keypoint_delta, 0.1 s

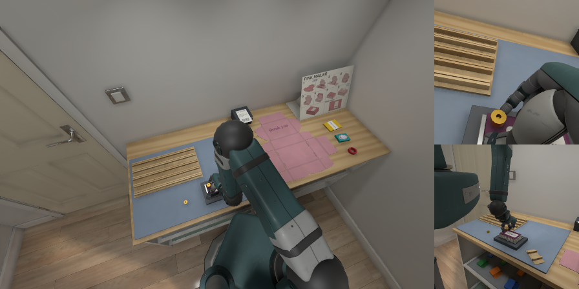R -39 886 309, -44 90 -1, -1 1 100, 18, tips 16 22 125, 15 68 125, 6 44 74. Base. Head 26 57. Camera 955, 0 84 54, 100 0 0

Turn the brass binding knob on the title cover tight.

R500501501500500518501500482t500516497i502486496m500500497 E499500
